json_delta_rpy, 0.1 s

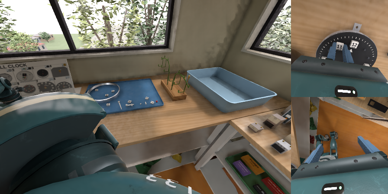R 349 -312 404, 0 0 -100, 0 -100 0, 110. L -104 792 52, 0 0 -100, 82 -57 0, 21. Base. Head 45 38. Camera 90 61 490, 56 56 -62, 71 -71 0

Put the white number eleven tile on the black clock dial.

{"left": {"position": {"x": 0.0, "y": 0.0, "z": -2.6}, "grip": 0.09}}
